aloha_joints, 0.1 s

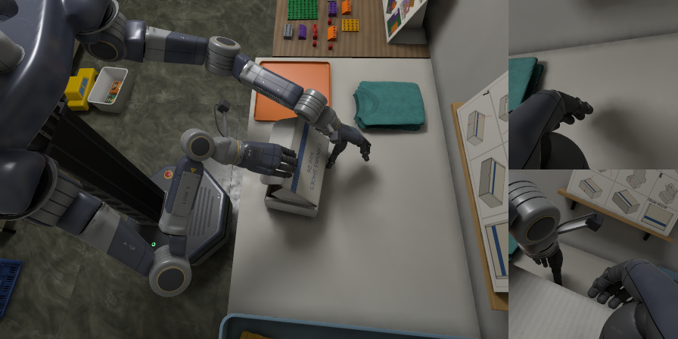R joints 23 51 -72 111 4 -87 75, 528 -17 190, 35 23 -91, 93 -17 32, 53, tips 16 13 124, 21 81 126, 4 81 125, -13 82 122, -28 84 109. L joints 8 66 -64 43 40 -50 63, 729 41 70, 9 -42 -91, -95 -32 6, 96, tips 15 12 123, 21 -105 124, 4 -106 126, -12 -107 121, -27 -101 104. Torso joints 527. Base. Camera 547 -346 901, -11 38 -92, 99 9 -8
[0.148, 1.147, -1.121, 0.757, 0.706, -0.868, 1.098, 1.00, 0.015, 0.012, 0.123, 0.021, -0.105, 0.124, 0.004, -0.106, 0.126, -0.012, -0.107, 0.121, -0.027, -0.101, 0.104, 0.401, 0.897, -1.262, 1.932, 0.076, -1.517, 1.312, 0.55, 0.016, 0.013, 0.124, 0.021, 0.081, 0.126, 0.004, 0.081, 0.125, -0.013, 0.082, 0.122, -0.028, 0.084, 0.109, 0.527, 0.000, 0.000, 0.000]

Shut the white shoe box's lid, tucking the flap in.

[0.146, 1.147, -1.120, 0.753, 0.708, -0.866, 1.095, 1.00, 0.015, 0.013, 0.123, 0.021, -0.105, 0.124, 0.004, -0.106, 0.125, -0.012, -0.107, 0.121, -0.028, -0.104, 0.102, 0.428, 0.848, -1.406, 1.946, -0.148, -1.478, 1.367, 0.55, 0.015, 0.013, 0.124, 0.021, 0.081, 0.126, 0.004, 0.081, 0.125, -0.013, 0.081, 0.122, -0.028, 0.083, 0.109, 0.528, 0.000, 0.000, 0.000]
